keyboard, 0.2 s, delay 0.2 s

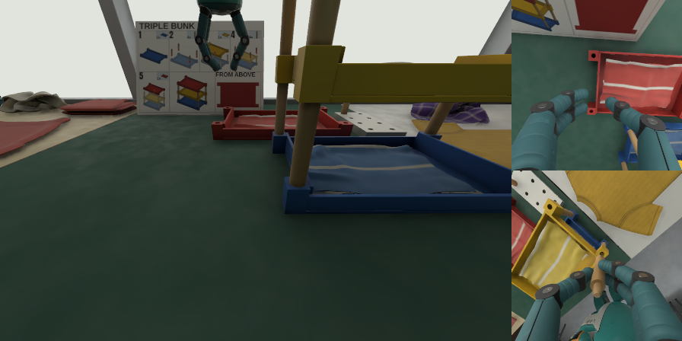R 328 -107 156, -8 99 7, 71 11 -70, 7, tips 0 -12 145, 12 10 146, -12 13 146. L -73 -2 469, 0 100 0, 100 0 0, 24, tips 0 21 146, 12 -20 147, -12 -20 147. Base. Head 0 32. Camera 146, 0 53 85, 100 0 0

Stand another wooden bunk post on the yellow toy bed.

R> f1 x7 middle 0 -1 0
